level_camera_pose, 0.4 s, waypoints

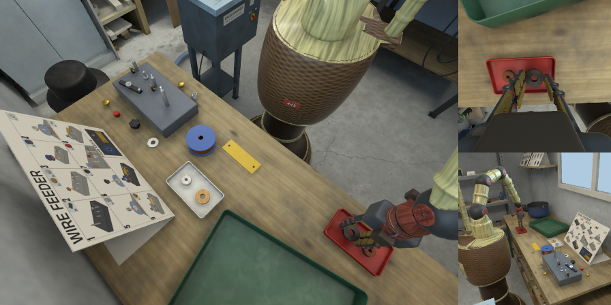R 355 627 66, 0 100 0, -73 0 68, 43. Camera 1438, 2 90 44, 100 -2 0
R589657266500600500427500568043

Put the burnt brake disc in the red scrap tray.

R589663266500600500427500568039
